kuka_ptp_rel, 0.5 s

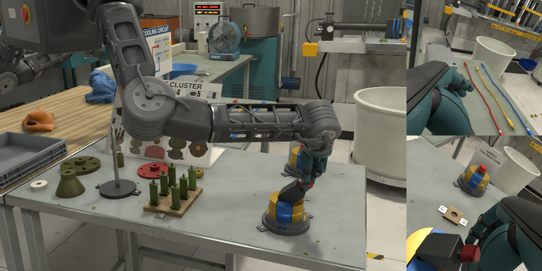R joints -24 41 34 84 81 -69 -64, 345 -596 127, -1 5 -100, 89 45 1, 20, tips 15 28 124, 24 64 125, 5 63 125, -10 40 62. L joints -27 17 26 130 60 -56 30, 425 311 287, 33 -72 -61, -91 -41 -1, 96, tips 15 12 123, 21 -106 124, 4 -106 125, -13 -107 122. Torso joints 517. Camera -445 -1099 580, 62 70 -34, 75 -67 -1

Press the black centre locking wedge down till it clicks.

R: PTP_REL {A1 -10.55, A2 -8.45, A3 3.82, A4 19.24, A5 -14.27, A6 13.43, A7 0.60}
R: GRIP(5.4)
R: SET_ring({ring_x 0.0, ring_y 0.9, ring_z -2.8})
